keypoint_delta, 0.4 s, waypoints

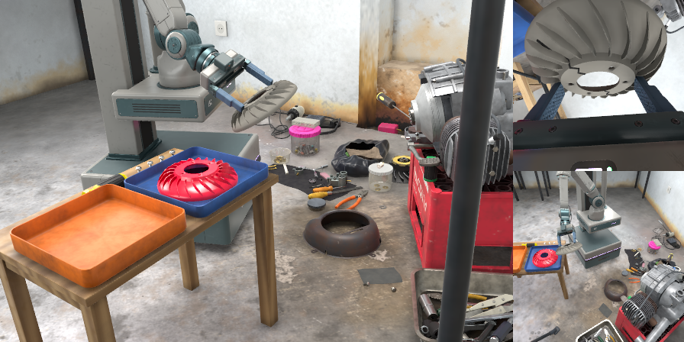R -28 363 1229, 75 45 -49, 65 -33 69, 96. Base. Camera 952, -2 42 91, 100 6 0

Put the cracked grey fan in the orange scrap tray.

R442464389420525500454546430 B500500500
